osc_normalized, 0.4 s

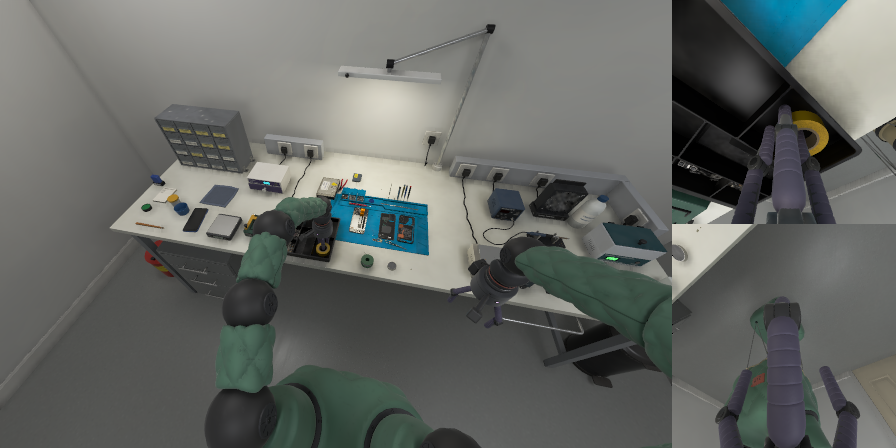R 378 -290 296, 0 0 -100, 0 -100 0, 102. L 676 202 22, 0 0 -100, -31 -95 0, 26. Camera 51 15 956, 62 13 -77, 20 -98 0

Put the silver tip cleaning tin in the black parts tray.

[0.000, 0.000, 0.000, 0.000, 0.000, 0.000, -1.00, -0.023, -0.116, 0.331, 0.000, 0.000, 0.000, 0.02]
